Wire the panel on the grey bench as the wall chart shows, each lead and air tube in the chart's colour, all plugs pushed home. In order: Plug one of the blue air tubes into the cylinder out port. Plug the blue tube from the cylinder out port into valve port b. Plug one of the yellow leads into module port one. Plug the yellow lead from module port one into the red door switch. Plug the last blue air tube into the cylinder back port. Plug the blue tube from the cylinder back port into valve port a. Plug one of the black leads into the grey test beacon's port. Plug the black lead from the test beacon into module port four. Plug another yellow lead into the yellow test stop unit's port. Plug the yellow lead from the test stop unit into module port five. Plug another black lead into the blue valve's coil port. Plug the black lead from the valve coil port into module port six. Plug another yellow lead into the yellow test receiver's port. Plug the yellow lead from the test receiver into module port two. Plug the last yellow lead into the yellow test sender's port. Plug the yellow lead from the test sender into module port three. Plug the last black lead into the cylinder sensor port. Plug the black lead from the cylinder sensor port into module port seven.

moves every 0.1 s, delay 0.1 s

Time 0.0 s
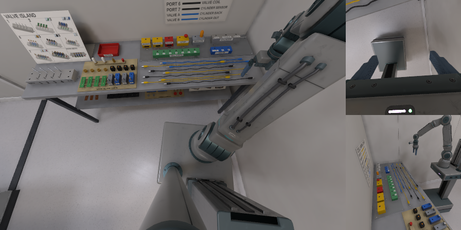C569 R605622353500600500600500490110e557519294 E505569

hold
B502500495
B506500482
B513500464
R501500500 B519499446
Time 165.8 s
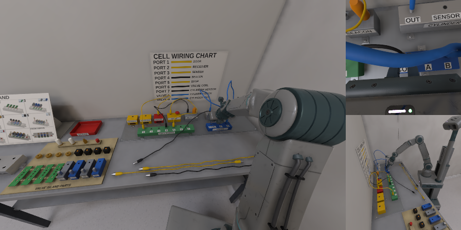C538 R567626404495581558600499509014e558532295 E514537

R500504499502500502500
R501505499
R500507500
R500507500
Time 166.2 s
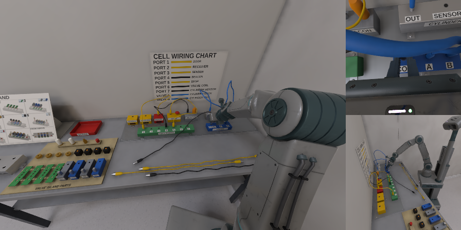C538 R567627404494580560600501510014e560532295 E514537

R500506500
R500505499
R500506500
R499507500
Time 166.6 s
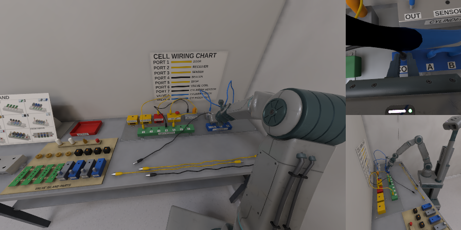C538 R567630404494580560600501509014e561533296 E514537

R500508500
R500509500
R500511500
R499512500
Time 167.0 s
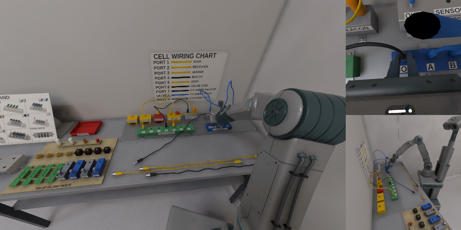C537 R568631404494579561600500509014e562533297 E514537

R499514500
R499513500
R499515499
R500501501500500500500
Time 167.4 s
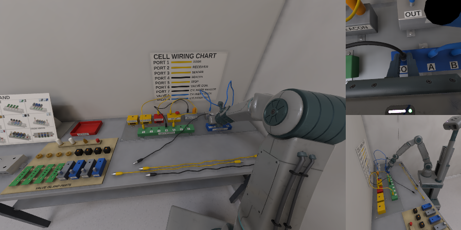C537 R568632404494579562600500509014e563534298 E514537

R500501501498500501500
hold
hold
hold
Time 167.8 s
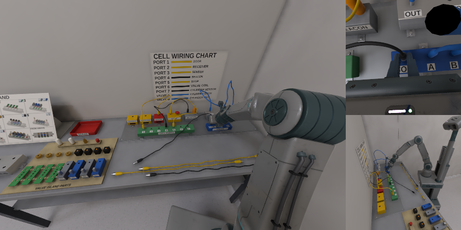C538 R568632404494580560600501509013e563534297 E514537

hold
R499500499499500500500
R499499499
hold
R499498499
hold
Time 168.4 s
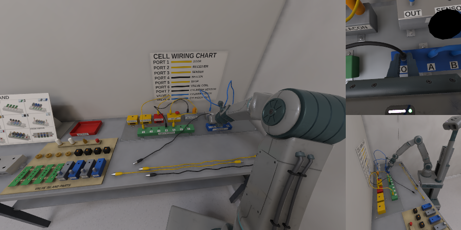C538 R567632404494580560600501509013e562534297 E514537

hold
R500500500500500500500
hold
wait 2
R500500500500500500510
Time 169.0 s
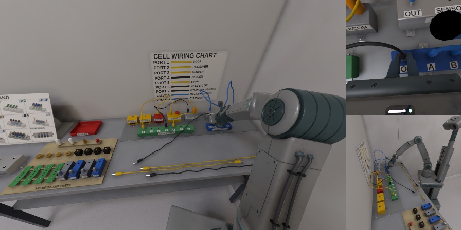C538 R568632404494580560600500509013e562534297 E514537

R500500500500500500509
hold
hold
R500497498
R500493494
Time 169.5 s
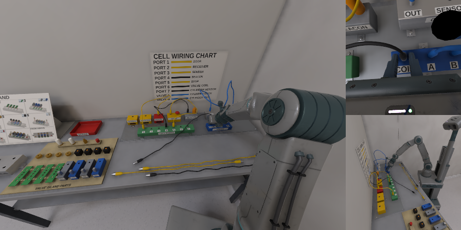C538 R568632404494580560600500509022e562534298 E514537

R500485489500500501500
R502476482499500501500
R503467476497501501500
R503460470494503502500
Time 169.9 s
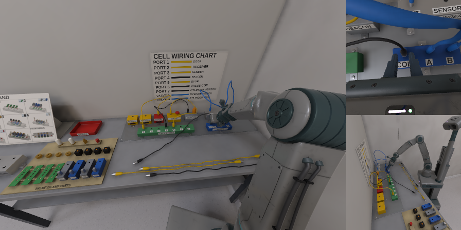C538 R568626399494580559600501509022e560531292 E514537

R503456468490505505500
R504454467487507506500
R504453469485509507500
R503452472485510508500
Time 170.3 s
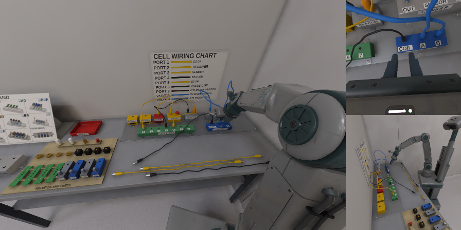C538 R569609387492586550600508502022e553525278 E514537

R499455476484510509500
R492464479484509508500
R481477482484509508500
R469494484484509508500
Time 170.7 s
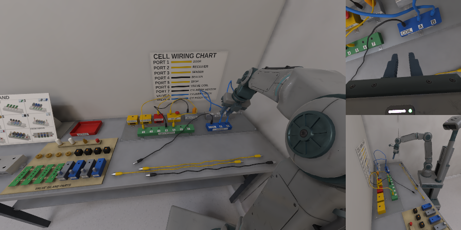C538 R568591376488594532597517486022e551524274 E514537

R459508485484509508500
R452518485484509508500
R450521485484509508500
R449522485484509508500
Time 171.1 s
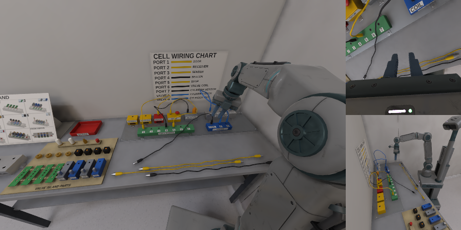C538 R553592370480597513592523469022e550525276 E514537

R449522485485509509500
R450522485485509509500
R450522485485509508500
R450522485484509508500
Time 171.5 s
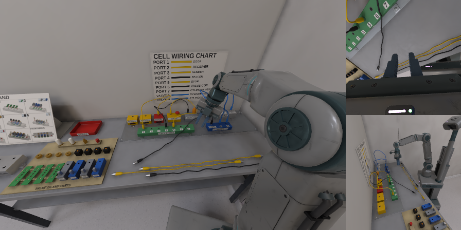C538 R532601364469595495584525452022e549526281 E514537

R449521484485509508500
R449521485485509508500
R448520485485509508500
R448518485485509509500
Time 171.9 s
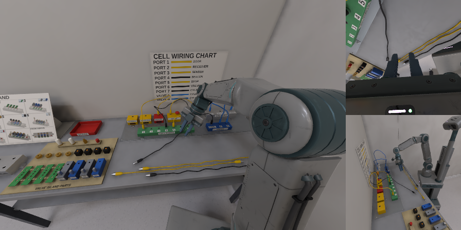C538 R511610357458588479574521436022e547528287 E514537

R449516484485510509500
R448516485485510508500
R448517485485509508500
R449517485485509508500
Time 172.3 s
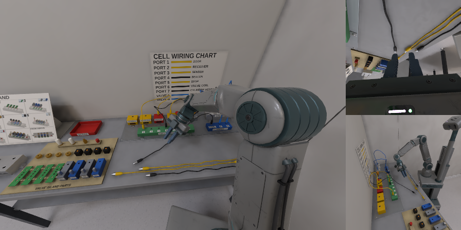C538 R490617351445577468563513423022e544531295 E514537

R455518487486509508500
R463519489488507507500
R474518493491506506500
R485515496495504504500
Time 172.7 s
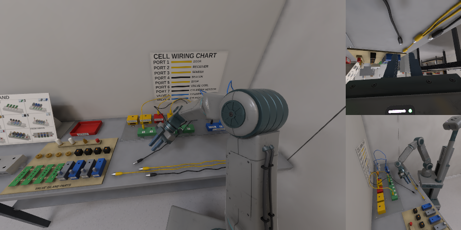C538 R471625345433563461553503415022e541536304 E514537

R494511498498502502500
R498506500499501501500
R500502500
hold
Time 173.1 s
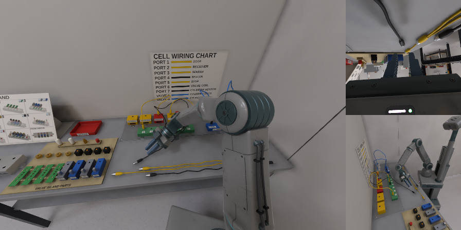C538 R467630344429559460549500413022e541539309 E514537

hold
R494503497500499500500
R487507493501497500500
R478512488501496500500
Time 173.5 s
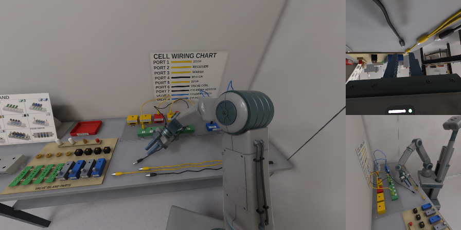C538 R466630344429558460549500413022e540539309 E514537

R474514486500496500500
R476516487500496500500
R483516491
R491515496500499500500
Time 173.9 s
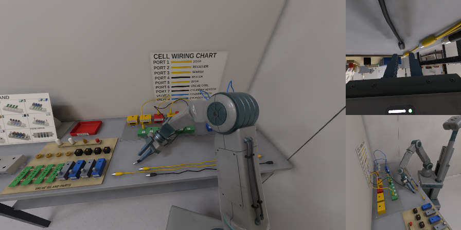C538 R457636339432559456554500416022e536542313 E514537

R497512499
R500509500
R501505500
R500503500
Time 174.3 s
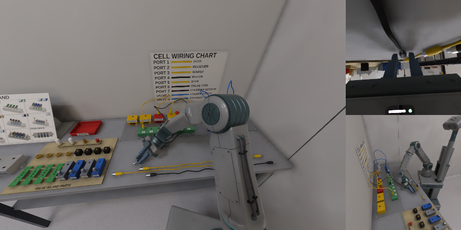C538 R454641338432559455555500417022e534545316 E514537

hold
R500500500
hold
R500500500500500500478
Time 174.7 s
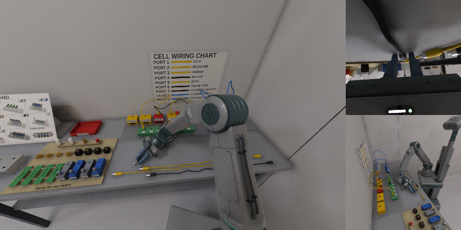C538 R454642338432559455555500417023e534545316 E514537

hold
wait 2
R500499500
R500494500501499499500
R501489500502499499500
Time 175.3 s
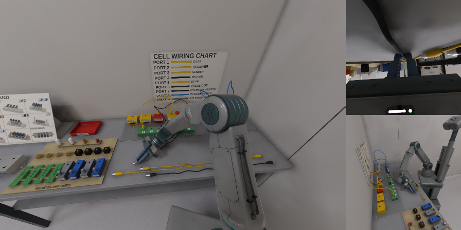C538 R454642338432559455555500417013e534545316 E514537

R504482502505497498500
R508477506508496496500
R513474511511494494500
R518475515513492493500
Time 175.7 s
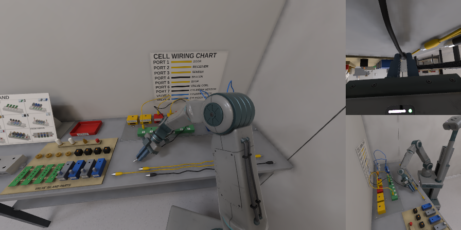C538 R456635339436564457558504419013e534541311 E514537

R523478519515491492500
R526480521515491492500
R527480522516491492500
R527481523516491492500
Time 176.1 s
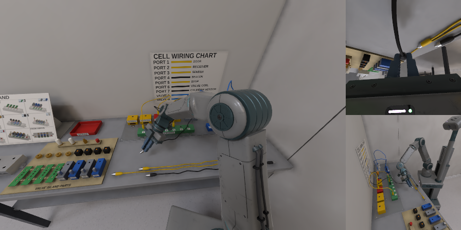C538 R464626346448578464568513428013e535535302 E514537

R527481522516490492500
R527482523516490493500
R528482524516491493500
R528484524516491492500
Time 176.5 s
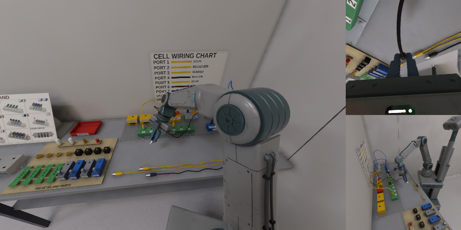C538 R476618356461589478579520442013e536532296 E514537

R529485524516491492500
R529486524516491492500
R529485524516491492500
R529485524516491492500
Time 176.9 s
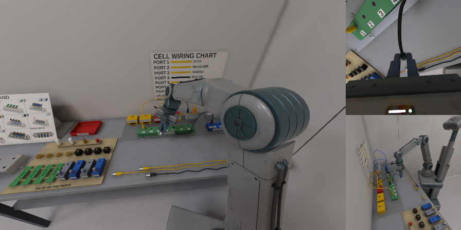C538 R488612366473596494588522457013e538530292 E514537

R529486525516491492500
R529486525516491492500
R529486524516491492500
R529486524517491492500
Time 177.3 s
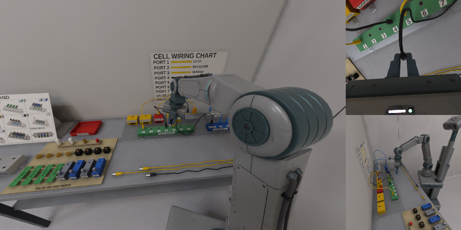C538 R499606376483598513595520475013e539528287 E514537

R528488524517491492500
R525492523516491492500
R520500522516491492500
R514509522516491493500
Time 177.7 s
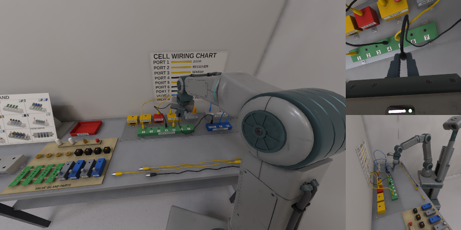C538 R511601386491594534599513491013e541527283 E514537

R507521521515492493500
R502529520514493493500
R499533517511494495500
R498531513508495497500
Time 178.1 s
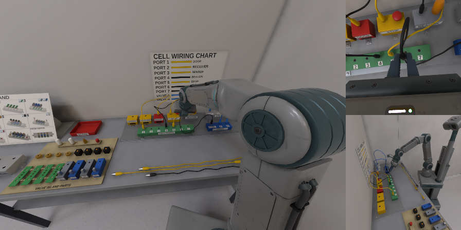C538 R514608394495585552600503505013e541527285 E514537

R499528509505498499500
R499524505
R500520502
R500515501
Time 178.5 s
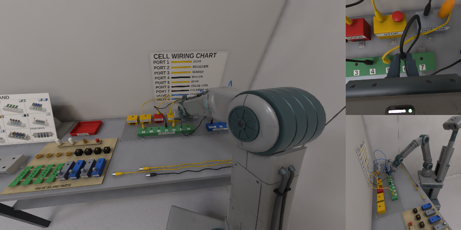C538 R514620398495581558600500509013e538529290 E514537

R500511500
R500507500
hold
hold
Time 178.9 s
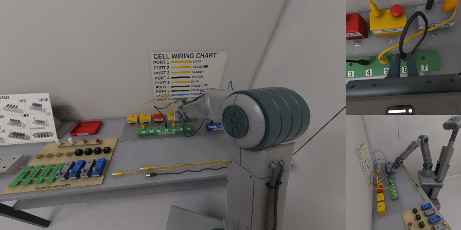C538 R514625399495581559600500509013e537530293 E514537

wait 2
R501501499
R501503498
R501505498
R501506499
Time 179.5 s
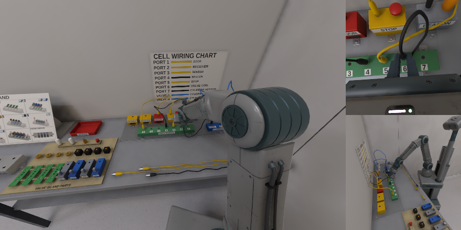C538 R514626398495581559600500509013e537530293 E514537

R501506499
R500506499
R500506500
R500506500
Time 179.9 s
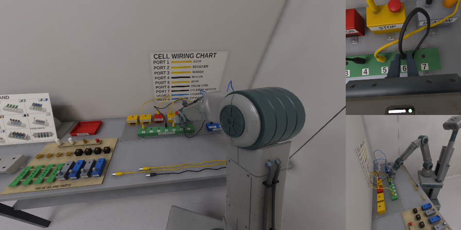C538 R514628398495581559600500509013e537531294 E514537

R500506500
R500507500
R500508500
R500509500
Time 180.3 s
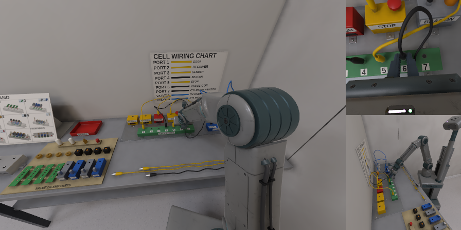C538 R514630398495581559600500509013e536531295 E514537

R500510500
R500511500
R500513500
R500512500
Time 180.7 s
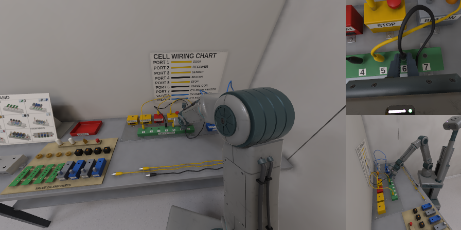C538 R514632398495580560600500509013e535532295 E514537

R501514500
R501516500
R500501501499500500500
R500501501498500499500
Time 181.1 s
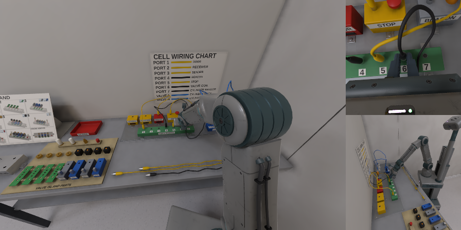C537 R514632399494579561600500509013e534532296 E514537

hold
hold
hold
hold
R501500500499500500500
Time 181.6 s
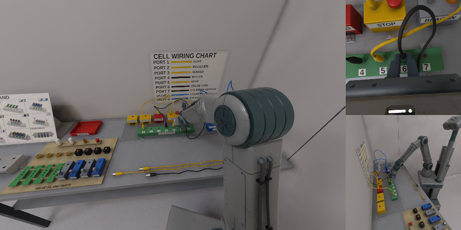C538 R514632398495580559600500509013e535532295 E514537

R501499500
hold
hold
R500498499500500500510
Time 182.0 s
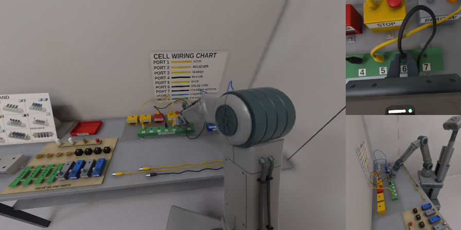C538 R514632398495581559600500509013e535532295 E514537

hold
R500499500
hold
R500498498
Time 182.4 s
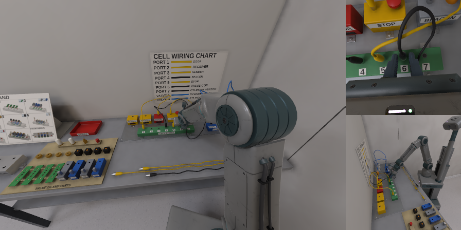C538 R514631398495581559600500509023e535531295 E514537

R500493494
R501485489
R502477484499501500500
R503470479497502502500
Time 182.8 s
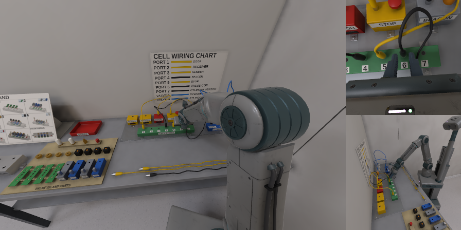C538 R515627395495581559600500509023e536530292 E514537

R503467476495504503500
R503467476492506505500
R501469477490508507500
R501471479488510509500
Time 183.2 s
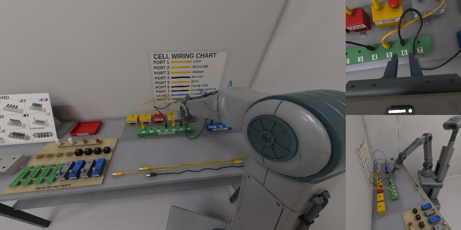C538 R516614386494585552600506502023e541526280 E514537

R501472480488511510500
R501472481488511510500
R502471482488511510500
R502469484488511510500
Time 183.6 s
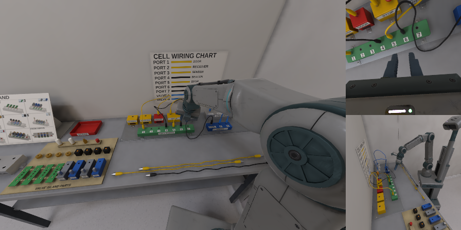C538 R516602377489591539597518485023e542524273 E514537

R501468487488511510500
R499471487487511510500
R498478487487511510500
R494488486488511510500
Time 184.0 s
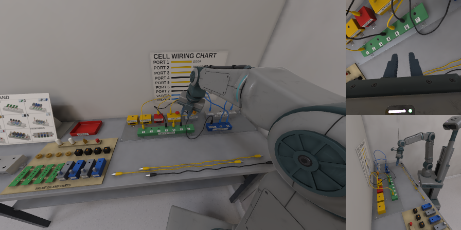C538 R516590371481595525590527466023e543523270 E514537

R490500484488511510500
R485511482488511510500
R483519481487511510500
R481522480487511510500
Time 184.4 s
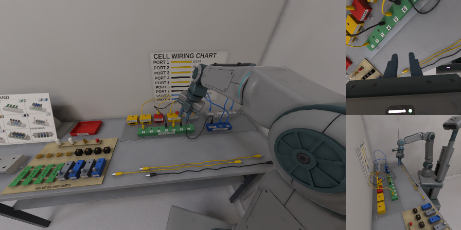C538 R511591365470595513579532447023e543524271 E514537

R481523480488511510500
R481522480488511510500
R481522480488511510500
R481523480488511510500
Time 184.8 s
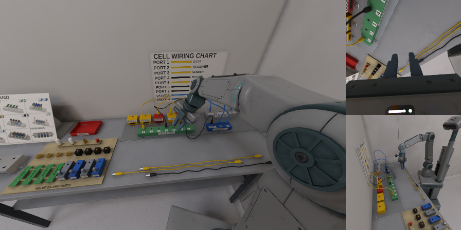C538 R503600356458591502564531430023e543524271 E514537

R481523480488511510500
R481522480488511510500
R481521480488511510500
R481520479488511510500
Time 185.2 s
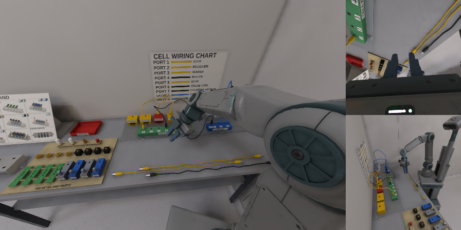C538 R495609348446584495548526416023e543524272 E514537

R480519478488511510500
R479518478488511510500
R479517478488511509500
R480518479488510509500
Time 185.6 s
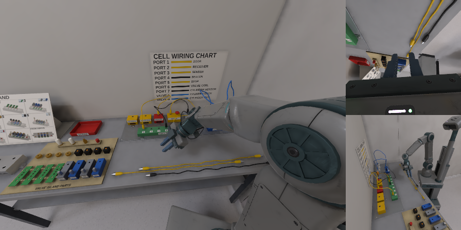C538 R487617339433574491531516406023e543524273 E514537

R481519480488510510500
R484519483490510509500
R488519487492508508500
R493517491494506506500
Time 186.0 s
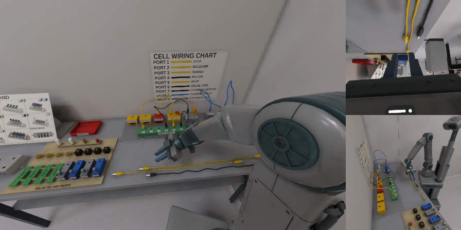C538 R480625331423563491516504401023e542525277 E514537

R497515496496504504500
R499509498
hold
R500501500
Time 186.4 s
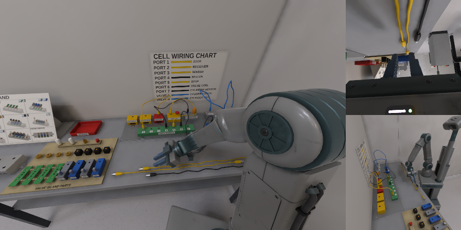C538 R478630330420559491511500401023e542526283 E514537

hold
hold
R494502499
R486505499
R477510498
